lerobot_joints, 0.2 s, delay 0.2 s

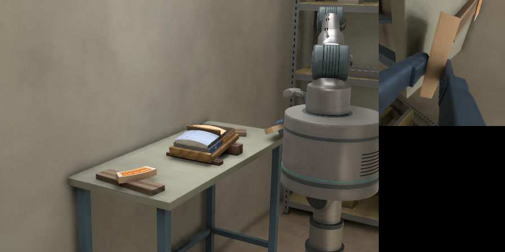R joints 52 67 113 -60 -64 89, 516 -303 64, 88 14 -45, 44 7 90, 23. Torso joints 304. Camera -1167 1607 704, 75 -61 -25, -63 -77 1
{"j1.pos": 51.6, "j2.pos": 67.0, "j3.pos": 113.5, "j4.pos": -60.1, "j5.pos": -63.8, "j6.pos": 89.5, "grip.pos": 25, "t1.pos": 303.6}

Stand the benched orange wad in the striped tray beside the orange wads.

{"j1.pos": 30.1, "j2.pos": 46.0, "j3.pos": 127.7, "j4.pos": -32.5, "j5.pos": -32.7, "j6.pos": 112.9, "grip.pos": 0, "t1.pos": 303.7}
